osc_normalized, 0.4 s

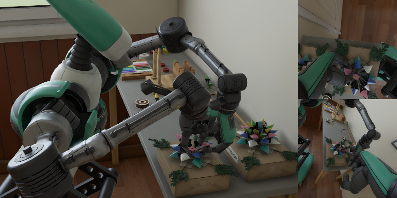R 415 -229 254, -8 8 -99, 25 97 6, 13, tips 17 27 106, 17 66 108, 6 44 74, -10 40 66, -22 39 59. L 463 -17 121, -64 31 -70, -63 31 71, 9, tips 15 -34 124, 24 -57 125, 7 -58 125, -10 -41 64, -21 -39 58. Base. Camera 421 -1122 774, -10 90 -42, 99 11 0

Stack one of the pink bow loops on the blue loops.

[0.000, 0.000, 0.000, 0.000, 0.000, 0.000, 0.73, 0.000, 0.000, 0.000, 0.000, 0.000, 0.000, 0.000, 0.000, 0.000, 0.000, 0.000, 0.000, 0.000, 0.000, 0.000, 0.003, 0.007, -0.029, -0.019, 0.005, 0.000, 0.87, -0.007, 0.001, 0.001, 0.000, 0.000, 0.000, -0.006, -0.005, 0.002, 0.000, 0.000, 0.000, 0.000, 0.000, 0.000, 0.000, 0.000, 0.000]
